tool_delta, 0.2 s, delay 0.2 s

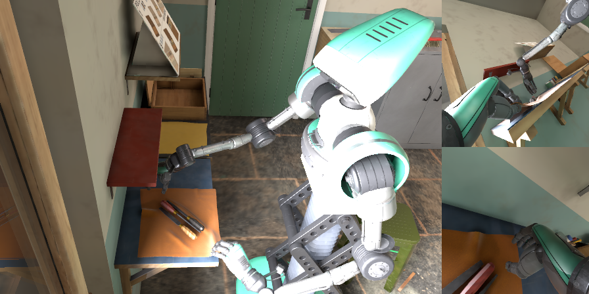R -171 1020 1019, -4 100 -1, -93 -3 36, 43, tips 14 17 124, 22 75 126, 4 75 125, -13 76 122, -28 77 109. L 75 1033 776, -63 43 64, 30 90 -31, 0, tips 14 -40 125, 21 -50 126, 4 -48 126, -13 -47 122, -28 -49 110. Base. Camera 1063, 5 62 79, 100 -7 0

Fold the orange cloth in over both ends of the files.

R500505501500500500503t501499500i499502499m500502500r500502500l501502500 Lt505468484i498519491m501510494r500499500l500499500 B500500500
